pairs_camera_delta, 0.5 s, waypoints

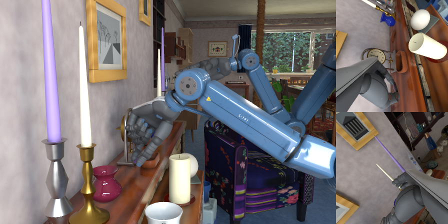R 94 -170 1263, -78 36 -50, -55 -2 84, 136, tips 21 -15 175, 30 148 177, 6 149 178, -18 150 173, -40 147 146. L -88 133 848, -48 87 -11, 43 12 -90, 16, tips 21 -39 177, 22 -89 179, 10 -64 89, -15 -61 79, -31 -59 72. Camera 315, 0 -99 -15

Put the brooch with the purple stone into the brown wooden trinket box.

R: position x=+0 y=+0 z=+0 | L: position x=+31 y=-25 z=+59 rotation rx=+2.5 ry=+22.5 rz=-1.0 grip=-16 thumb thumb_x=+1 thumb_y=-10 thumb_z=-3 index index_x=+2 index_y=+12 index_z=-3 middle middle_x=+0 middle_y=+1 middle_z=+1 ring ring_x=+0 ring_y=+0 ring_z=+0 little little_x=+1 little_y=+1 little_z=+1
